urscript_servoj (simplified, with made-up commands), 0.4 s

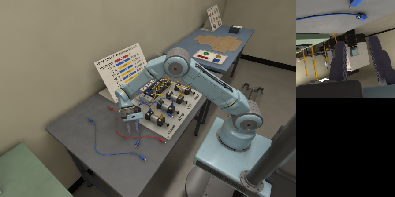R joints -23 51 0 86 16 87 15, 499 312 85, -54 45 -71, -65 -76 1, 30. Torso joints 511. Base. Camera 111 682 747, 46 -61 -64, -81 -59 -1
servoj([-0.3939, 0.8831, -0.0026, 1.5036, 0.2738, 1.5180, 0.2564])
rq_move(150)
set_torso([0.511])
set_base([0.000, 0.000, 0.0000])

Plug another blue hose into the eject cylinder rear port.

servoj([-0.3611, 0.8654, -0.0065, 1.7048, 0.5912, 1.3000, 0.2710])
rq_move(149)
set_base([0.000, 0.000, -0.0001])
